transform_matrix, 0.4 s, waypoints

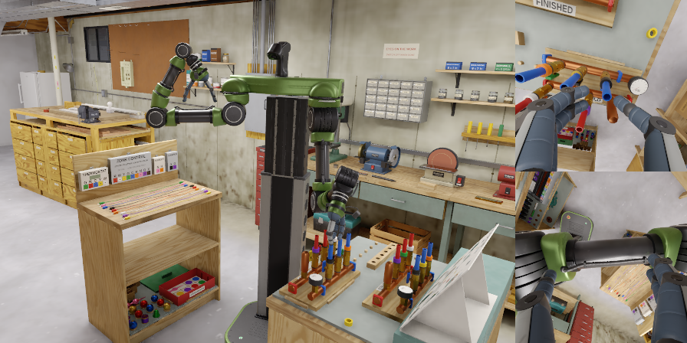R 144 -380 1553, 0 1 -100, 39 -92 0, 126, tips 0 -75 146, 12 74 147, -12 74 147. L 486 374 1102, -2 -1 -100, 98 -21 -2, 35, tips 0 27 145, 12 -25 146, -12 -25 146. Base. Camera 1864 570 1733, -90 -33 -27, -35 93 3
right matrix: 0.922 0.387 0.001 0.144 0.387 -0.922 0.005 -0.380 0.003 -0.004 -1.000 1.553; gripper: 0.126; thumb: 0.000 -0.075 0.146; index: 0.012 0.074 0.147; middle: -0.012 0.074 0.147
left matrix: 0.208 0.978 -0.023 0.486 0.978 -0.208 -0.012 0.374 -0.017 -0.019 -1.000 1.102; gripper: 0.035; thumb: 0.000 0.027 0.145; index: 0.012 -0.025 0.146; middle: -0.012 -0.025 0.146
base: 0.000 0.000 0.000

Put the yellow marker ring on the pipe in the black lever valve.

right matrix: 0.922 0.387 0.002 0.144 0.387 -0.922 0.004 -0.380 0.003 -0.003 -1.000 1.553
left matrix: 0.052 0.999 -0.003 0.606 0.999 -0.052 -0.004 0.456 -0.004 -0.003 -1.000 1.034; index: 0.012 -0.026 0.147; middle: -0.012 -0.026 0.147
